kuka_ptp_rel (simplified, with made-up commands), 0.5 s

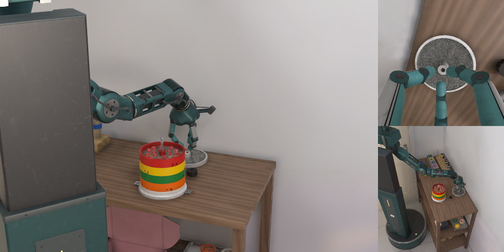R joints 76 41 52 20 -46 154, 266 -587 59, 9 -14 -99, -53 83 -17, 23, tips 0 -20 152, 17 10 152, -17 10 152. Torso joints 749. Base. Camera -1288 316 830, 80 -47 -37, -50 -86 0

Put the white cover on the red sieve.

PTP_REL {A1 0.01, A2 1.24, A3 -8.36, A4 3.00, A5 6.58, A6 -4.07}
GRIP(29.7)
